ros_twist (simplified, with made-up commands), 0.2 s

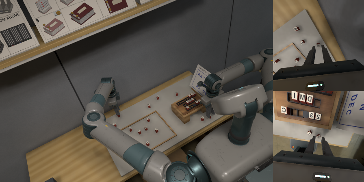R 415 -219 874, 0 -1 -100, 4 -100 1, 28. L 764 245 888, 4 -2 -100, 93 -38 5, 28. Base. Camera -229 418 1968, 69 -23 -69, -46 -87 -17

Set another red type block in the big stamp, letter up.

right_twist: {linear: {x: 0.006, y: -0.002, z: 0.056}, angular: {x: 0.00, y: 0.00, z: 1.10}}
right_gripper: {position: 0.028}
left_twist: {linear: {x: 0.000, y: 0.000, z: 0.000}, angular: {x: 0.00, y: 0.00, z: 0.00}}
left_gripper: {position: 0.028}
cmd_vel: {linear: {x: 0.000, y: 0.000}, angular: {z: 0.00}}
